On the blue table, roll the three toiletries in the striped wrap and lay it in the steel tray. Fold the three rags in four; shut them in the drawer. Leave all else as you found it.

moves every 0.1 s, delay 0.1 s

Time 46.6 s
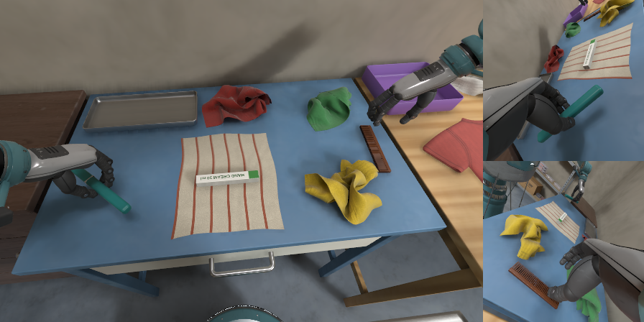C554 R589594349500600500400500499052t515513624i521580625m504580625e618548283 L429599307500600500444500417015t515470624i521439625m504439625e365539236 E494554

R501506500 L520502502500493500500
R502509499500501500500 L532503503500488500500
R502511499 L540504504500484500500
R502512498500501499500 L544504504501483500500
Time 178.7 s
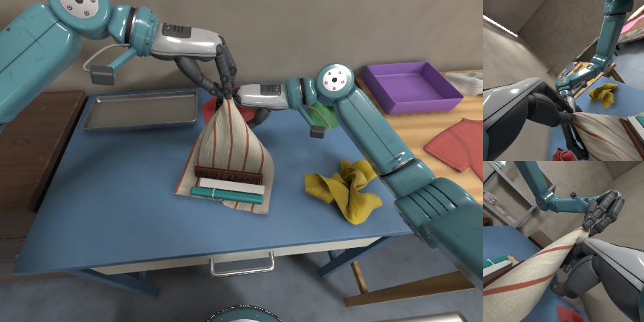C554 R494591342442582503418442504029t515524624i521568625m504570625e580588287 L493564336542591504410542492000t514461625i523450625m505454625e404554288 E494554

Rt500503500i500495500m500496500
Rt500503500i500495500m500496500
Rt500503500i500495500m500496500
Rt500503500i500495500m500496500
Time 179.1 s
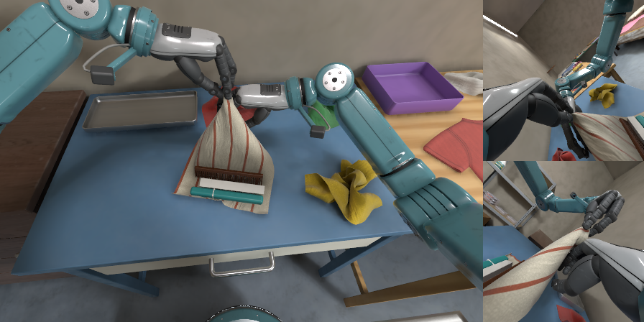C554 R494591342442582503418442504019t516529624i521562625m504564625e580588287 L493564336542591504410542492000t514461625i523450625m505454625e404554288 E494554

Rt500503500i500495500m500496500
Rt499504500i500494500m500495500
Ri500494500m500495500
Rt500504500i500494499m500495500
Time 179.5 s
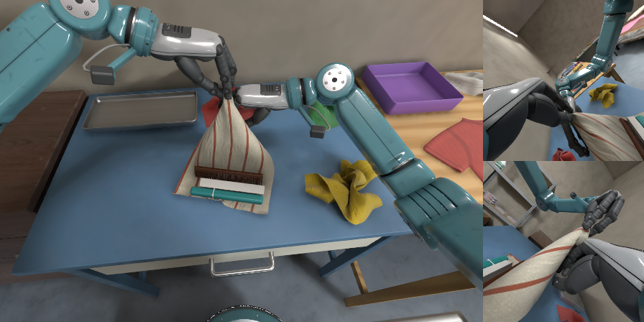C554 R494591342442582503418442504009t515533624i521555626m504559625e580588287 L493564336542591504410542492000t514461625i523450625m505454625e404554288 E494554

Rt500504500i500494499m500495500
Rt500504500i500495499m500495500
Rt500504500m500495500
Rt500505500m500495500
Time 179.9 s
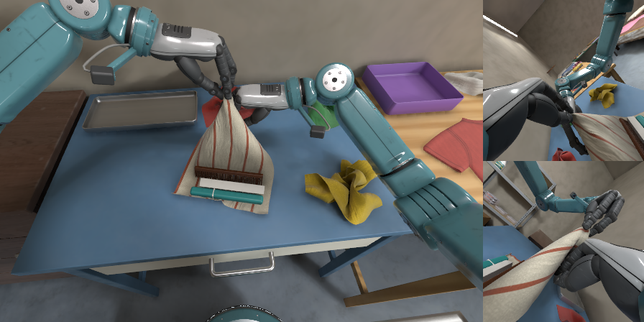C554 R494591342442582503418442504000t515537624i522549625m504553625e580588287 L493564336542591504410542492000t514461625i523450625m505454625e404554288 E494554

Rt500505500m500495500
Rt500506500
Rt500507499
Rt500506499i499501500m500503499
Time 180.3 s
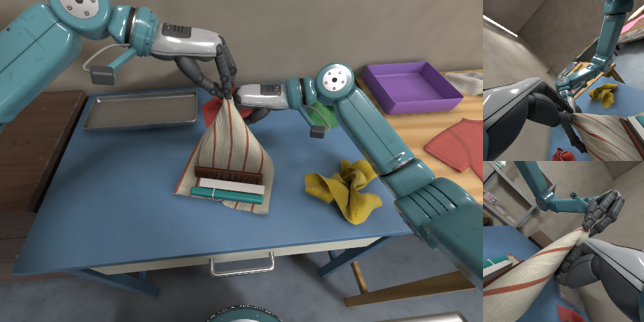C554 R494591342442582504418442504000t515539625i522549625m504548626e580588287 L493564336542591504410542492000t514461625i523450625m505454625e404554288 E494554

Rt501503499i499501500m500503499
hold
Rt501503499
Rt501505498i500499499m500499500
